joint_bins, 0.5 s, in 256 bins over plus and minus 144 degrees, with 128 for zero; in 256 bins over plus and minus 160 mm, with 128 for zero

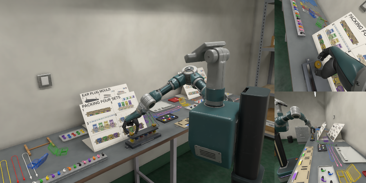R joints 114 39 -123 112 69 -40 55, 547 -43 93, 1 0 -100, 87 50 1, 37, tips 15 21 125, 23 73 125, 6 73 125, -10 41 66, -22 39 59. Torso joints 603. Base. Camera -186 806 668, 60 -75 -27, -79 -61 -5

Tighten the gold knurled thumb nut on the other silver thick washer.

122 131 134 120 157 131 76 100 128 128 128 128 128 128 128 128 128 128 128 128 128 128 128 128 128 128 128
